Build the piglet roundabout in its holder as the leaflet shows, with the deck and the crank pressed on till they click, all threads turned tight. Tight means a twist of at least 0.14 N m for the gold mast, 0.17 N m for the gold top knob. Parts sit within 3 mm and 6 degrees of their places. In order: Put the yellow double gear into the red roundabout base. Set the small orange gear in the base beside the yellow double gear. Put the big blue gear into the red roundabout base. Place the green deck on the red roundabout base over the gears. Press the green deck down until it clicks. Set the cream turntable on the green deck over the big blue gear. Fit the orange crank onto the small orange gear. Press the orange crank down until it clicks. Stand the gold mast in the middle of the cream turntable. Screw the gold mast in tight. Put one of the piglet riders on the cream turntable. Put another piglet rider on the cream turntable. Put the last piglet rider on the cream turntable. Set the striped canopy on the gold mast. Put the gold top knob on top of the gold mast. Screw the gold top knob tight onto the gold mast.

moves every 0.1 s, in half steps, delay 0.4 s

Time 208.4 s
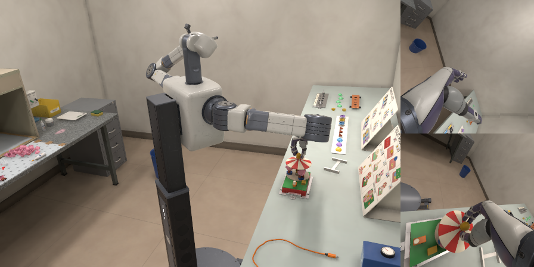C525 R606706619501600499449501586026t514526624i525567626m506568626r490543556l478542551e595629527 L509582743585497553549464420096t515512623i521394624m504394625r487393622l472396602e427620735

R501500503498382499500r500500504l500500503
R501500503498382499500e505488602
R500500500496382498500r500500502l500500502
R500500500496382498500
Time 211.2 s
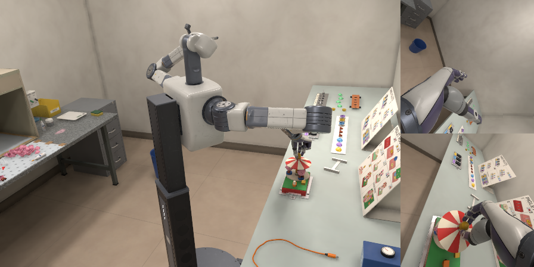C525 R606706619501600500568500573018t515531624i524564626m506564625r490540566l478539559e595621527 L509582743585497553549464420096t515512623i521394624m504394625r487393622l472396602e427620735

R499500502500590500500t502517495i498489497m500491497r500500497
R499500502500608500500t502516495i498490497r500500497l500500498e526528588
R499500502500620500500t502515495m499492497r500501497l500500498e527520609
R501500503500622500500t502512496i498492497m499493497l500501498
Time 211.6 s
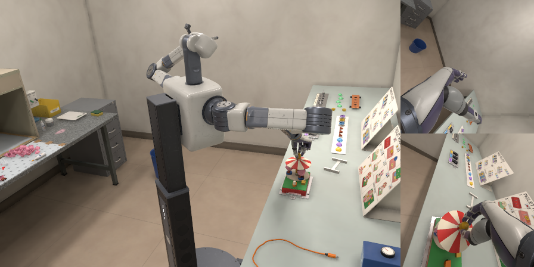C525 R606706619501600500577499563016t515532624i524563625m506563625r490540562l479539556e595622527 L509582743585497553549464420096t515512623i521394624m504394625r487393622l472396602e427620735

R501500503500622500500t502510497i499493498m500494498r500501498l500501498
R499500502500622500500t502510497i499494498m500495498e505524602
R499500502497622501500t502512496r499501499l500501499e503488601
R499500502497624501500r499501499l500501499e500456604
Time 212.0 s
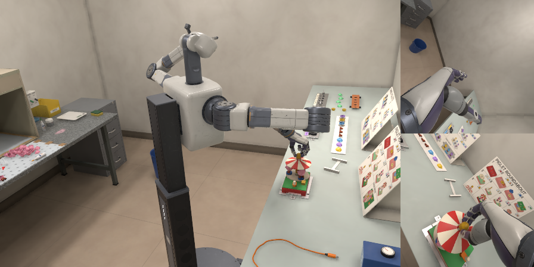C525 R606706619500600501600500500016t515531624i524563625m506562625r490540559l479539553e599627541 L509582743585497553549464420096t515512623i521394624m504394625r487393622l472396602e427620735

R501500503499624502500t502514496i499492498m500494498e497450588
R502500501500624500500t502516495m500493497r500501499l500501499e495466565
R502500501500624500500t503517495i498491497m500492497e495490540
R503500499502624501500t503516495r500501499
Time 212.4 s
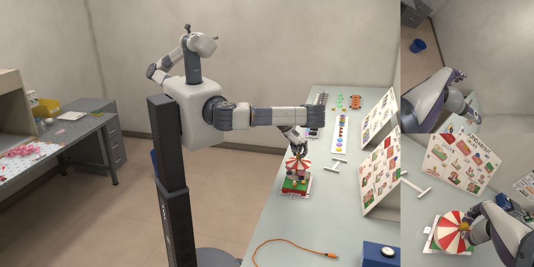C525 R606706620501600500571500429017t515531624i524563625m506562625r490541557l478541552e601631560 L509582743585497553549464420096t515512623i521394624m504394625r487393622l472396602e427620735

R503500499502620501500m500493497
R503500499502620501500t503515496i499492498
R503500499500620500500
R503500499500622500500
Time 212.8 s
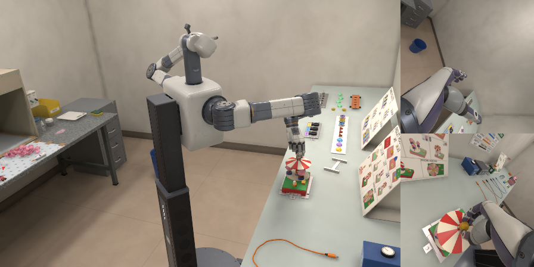C525 R606706620501600500498500400016t515531624i524563625m506562625r490542556l478542551e600624573 L509582743585497553549464420096t515512623i521394624m504394625r487393622l472396602e427620735

R501500498503620499500t502514496
R502500496503620499500t502512496i498493498m500494498
R502500496503622499500t502510497i498494498m500495498
R502500496502622501500t502509497
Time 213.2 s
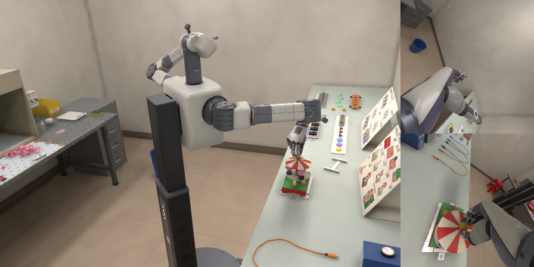C525 R606706620501600499428500431016t515531624i525563625m506562625r490543556l478542551e600629570 L509582743585497553549464420096t515512623i521394624m504394625r487393622l472396602e427620735

R502500496503622499500t502509498m500496499
R500500496503622499500t503511497m500495498
R499500497501624498500t503513496i499493498m500494498
R499500497503620499500
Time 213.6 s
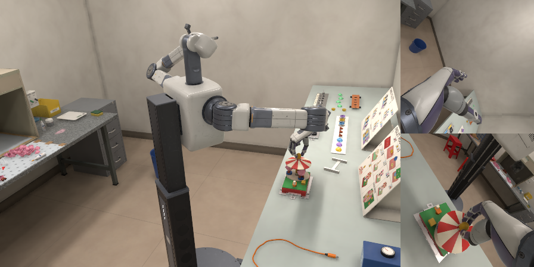C525 R606706620501600499400501502017t515531624i524563625m506562625r490543556l478542551e601633556 L509582743585497553549464420096t515512623i521394624m504394625r487393622l472396602e427620735

R497500496503606499500
R497500496504586497500
R496500498501558498500
R496500498501536498500
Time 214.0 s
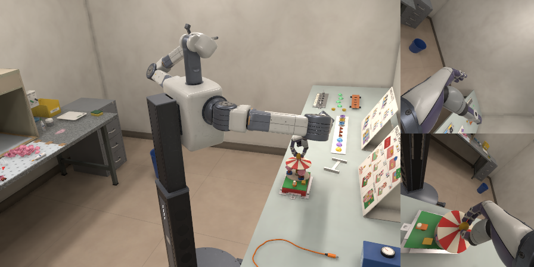C525 R607706619500600499431501573017t515531624i524563625m506562625r490543556l478542551e597632536 L509582743585497553549464420096t515512623i521394624m504394625r487393622l472396602e427620735

R498500499501516498500
hold
hold
hold
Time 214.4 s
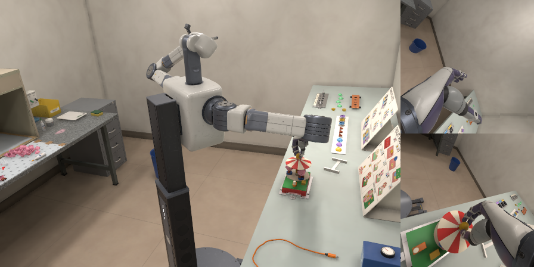C525 R607706619500600500478500598016t515531624i524563625m506562625r490543556l478542551e593628524 L509582743585497553549464420096t515512623i521394624m504394625r487393622l472396602e427620735

R496500498500502500500t501506499i499497499m500497499
Rt499500500i500500501m500499500
R496500498500498500500t500498500i500502500m500502500
R499500497500490500500t501496500i500504500m500504500
R499500497500474500500
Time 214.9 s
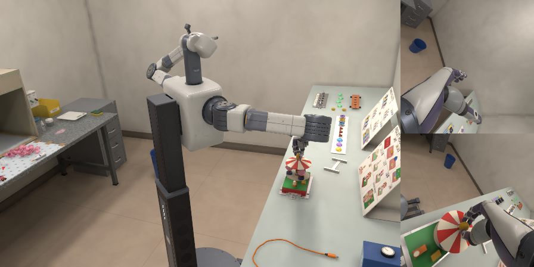C525 R607706619501600500481500598016t515531624i524563625m506562625r490543556l478542551e593627523 L509582743585497553549464420096t515512623i521394624m504394625r487393622l472396602e427620735

R500500500500456500500t500498500m500502500
R502500501498426499500
R501500503498402499500
R503500504500386500500e529518592
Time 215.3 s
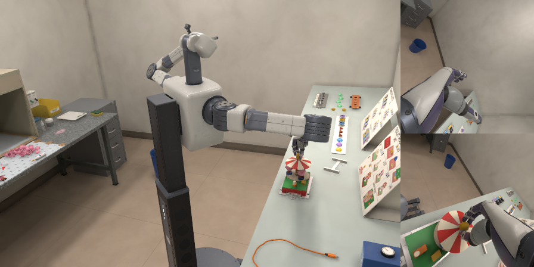C525 R606706619500600500480500598022t515529624i524565626m506565625r490543556l478542551e593627523 L509582743585497553549464420096t515512623i521394624m504394625r487393622l472396602e427620735

R500500504499382502500
R501500503499382502500i500501500m500501500r500499502l500499501
R499500502498382499500t500499500
R501500503498382499500r500500505l501498505
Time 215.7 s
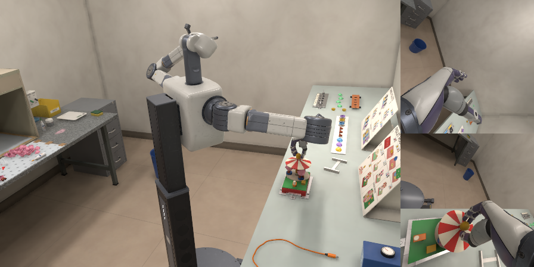C525 R606706619501600500442501581026t515527624i524567626m506567626r490543556l478542551e595631530 L509582743585497553549464420096t515512623i521394624m504394625r487393622l472396602e427620735

R501500503498380499500r500499504l501499503
R502500501496382498500r500499507l501499506
R500500500496382498500
R500500500499382497500i499500500r500499503l500499504e498474564
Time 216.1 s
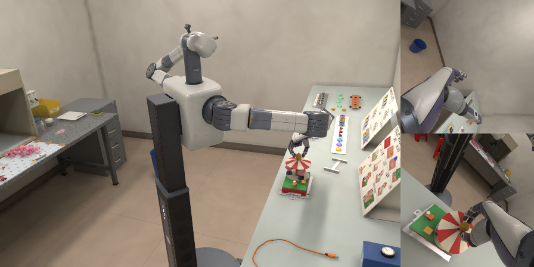C525 R606706619500600501402500519027t515527624i524568626m506568626r490542557l478541551e600634548 L509582743585497553549464420096t515512623i521394624m504394625r487393622l472396602e427620735

R499500502499380497500r500500502e497458557
R500500500499382497500r500500501e497448548
R500500500498380499500
R500500500498384499500
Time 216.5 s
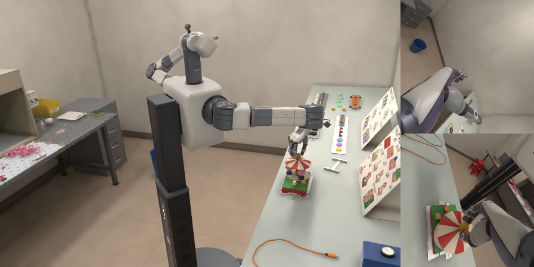C525 R606706620500600500416500446027t515526624i524568626m506568626r490541564l479539558e600633565 L509582743585497553549464420096t515512623i521394624m504394625r487393622l472396602e427620735

R500500500498384499500
R498500499498384499500
R498500499498382499500
R498500499500382500500
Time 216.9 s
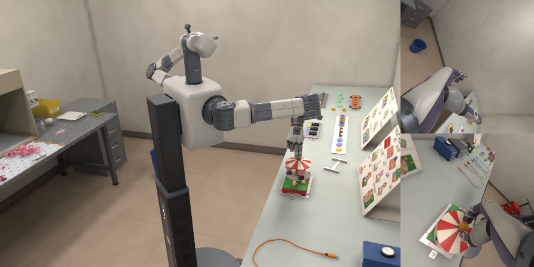C525 R606706620500600500477500403027t515526624i523569626m506568626r490540566l478539560e600625573 L509582743585497553549464420096t515512623i521394624m504394625r487393622l472396602e427620735

R498498499500384500500
R499498497500384500500e502474431
R499500497500382500500e502486411
R499500497500384500500e499504389
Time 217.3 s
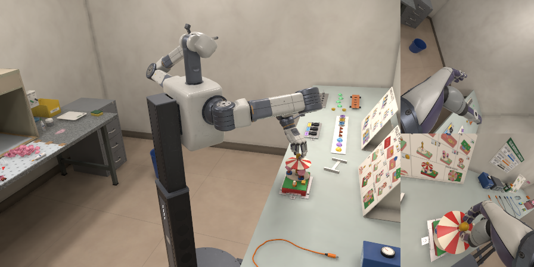C525 R606706620501600500550500414027t515526624i523568626m506568626r490540566l478539560e600618571 L509582743585497553549464420096t515512623i521394624m504394625r487393622l472396602e427620735

R501500498500382500500e492522374
R499500497500384500500e482540357
R502500496500388500500t500504501i500493500m500494500e473542362
R504500497503406499500e471538392
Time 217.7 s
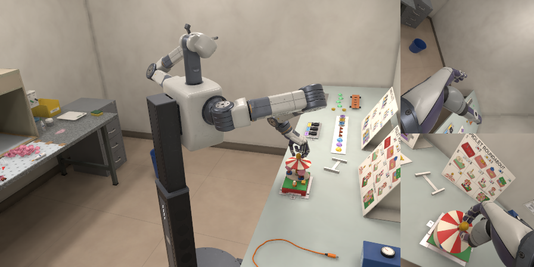C525 R606706619500600500596500472027t515526624i523568626m506568626r490540566l478539560e600613560 L509582743585497553549464420096t515512623i521394624m504394625r487393622l472396602e427620735

R505500498503430499500t500504500i500498499m500500499
R503500499502458501500t500502499i500496499m500499499e485512456
R500500500502478501500t500502500m500497500
R500500500502498501500t500505499i500495499m500497499e495520488
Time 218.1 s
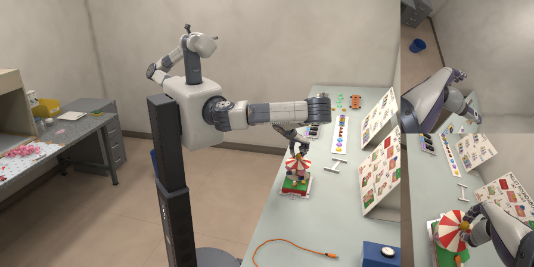C525 R605706619500600499589500546026t515527624i523567626m506567626r490540566l478539560e598619536 L509582743585497553549464420096t515512623i521394624m504394625r487393622l472396602e427620735

R500500500500512500500t501511497i499493498m500495498r500500497l501501498e501520498
R498502499500536500500t501516495i498491497m500493497
R498500499500562500500t501514496i498492498m500494498r500500497l501501497
R499500502502590501500t502512497r500500497
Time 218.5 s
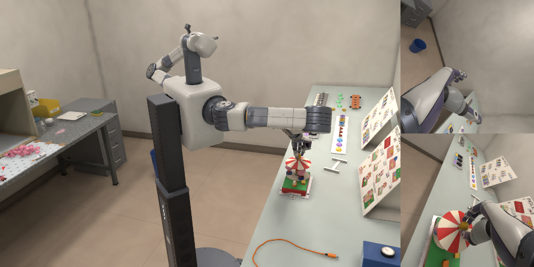C525 R606706619501600500568500573020t515530624i524565626m506564625r490540566l478539560e594621526 L509582743585497553549464420096t515512623i521394624m504394625r487393622l472396602e427620735

R499500502500610500500l500500498e529520592
R499502502500620500500t502511497r500500497l500500498
R502500501498622499500t502509497i499493498m499495498l500500498
R500502500500622500500t502508498i499494498m499496499r500501497l500501498
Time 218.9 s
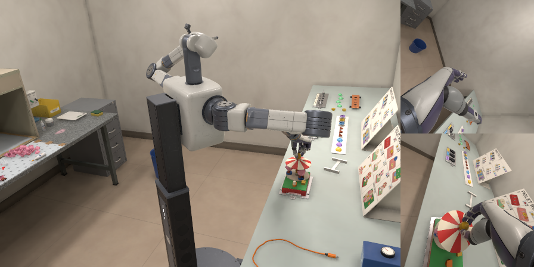C525 R606706619501600500581499559017t514532624i524564626m507564625r490541563l479540557e595626528 L509582743585497553549464420096t515512623i521394624m504394625r487393622l472396602e427620735

R500502500500622500500t502507498i499495498m500497499l500501498e507514603
R500502500499622502500t502507498l500501498e505474607
R500500500497624501500r500501499e502440607
R502500501498622499500t501511497i499494498m500496498e497440591
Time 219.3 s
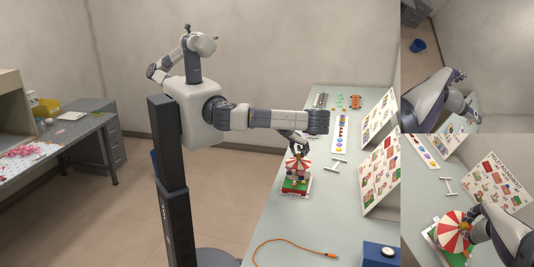C525 R606706619500600501599500490017t515532624i524564626m506564625r490540560l479540554e600631545 L509582743585497553549464420096t515512623i521394624m504394625r487393622l472396602e427620735

R502500501500624500500t501514496i499493498m499495498r499501499e494466567
R503500499500624500500t502516495i499492498m499494498l500501499e495486540
R501500498502622501500t503516495r500501499
R501500498502622501500r500501499
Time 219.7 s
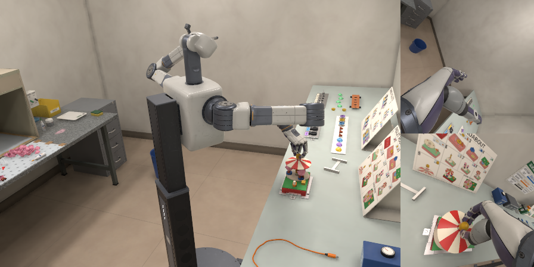C525 R606706620500600500563500422018t515531624i524564625m506563625r490542558l478541552e601629564 L509582743585497553549464420096t515512623i521394624m504394625r487393622l472396602e427620735

R501500498502622501500
R501500498502620501500t503514496e504522466
R502500496502620501500m500495498
R501500498502622501500t503513496i499493498
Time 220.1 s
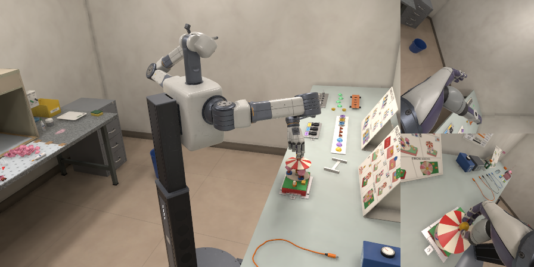C525 R606706620501600500489500401016t514532624i524563625m506563625r490543557l478542551e600625573 L509582743585497553549464420096t515512623i521394624m504394625r487393622l472396602e427620735

R500500496502622501500t502512496
R500500496502622501500t502512497i499494498m500496498
R500500496503622499500t502511497
R499500497503622499500t503512497
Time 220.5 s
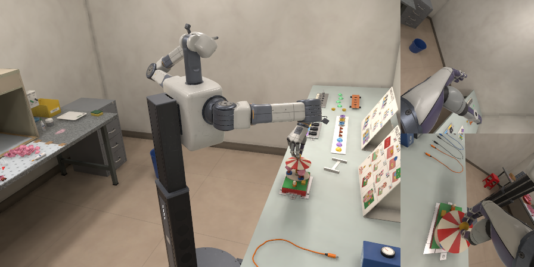C525 R606706620501600500421501438016t515532624i524563625m506563625r490543556l478542551e600629568 L509582743585497553549464420096t515512623i521394624m504394625r487393622l472396602e427620735

R499500497503622499500
R499500497503622499500t504513496i498493498m500494498
R499500497503618499500
R497500496503606499500
